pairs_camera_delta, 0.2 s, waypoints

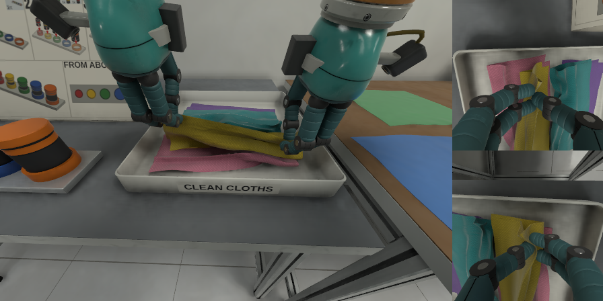R 102 -25 245, -2 58 81, 5 81 -58, 0, tips 0 0 144, 12 10 147, -12 16 144. L -87 -51 235, -6 53 85, 12 -84 53, 0, tips 0 14 143, 12 1 143, -12 4 144. Base. Head 0 40. Camera 196, 0 -77 -64

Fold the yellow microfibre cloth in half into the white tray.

R: position x=+0 y=-1 z=+0 rotation rx=+0.6 ry=+0.4 rz=+0.4 thumb thumb_x=+0 thumb_y=+12 thumb_z=-6 index index_x=+0 index_y=-13 index_z=-6 middle middle_x=+0 middle_y=-4 middle_z=-1 | L: position x=+2 y=-4 z=+2 rotation rx=+0.5 ry=+0.8 rz=+0.6 thumb thumb_x=+0 thumb_y=-6 thumb_z=-3 index index_x=+0 index_y=+2 index_z=-1 middle middle_x=+0 middle_y=+7 middle_z=-4 | base forward=+0 left=+0 turn_left=+0.0 | head pan=+0.3 tilt=-0.1
